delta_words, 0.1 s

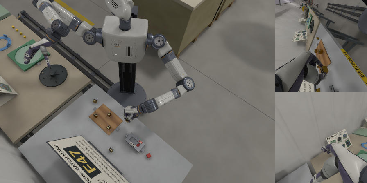R -493 823 640, -10 67 -74, -99 -9 5, 96, tips 15 -12 123, 21 106 124, 4 106 125, -13 107 122, -28 104 102. L -9 1182 474, -29 85 -44, 84 0 -55, 10, tips 15 -30 125, 16 -64 126, 6 -45 62, -10 -42 56, -22 -42 51. Base. Camera 1251, 4 86 50, 100 -5 0

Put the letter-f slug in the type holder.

R right 0 L right 5 near 15 tipnear 1 ccw 10 close 10t501488497i501512497m500500500r500499499l500500500 B500500500
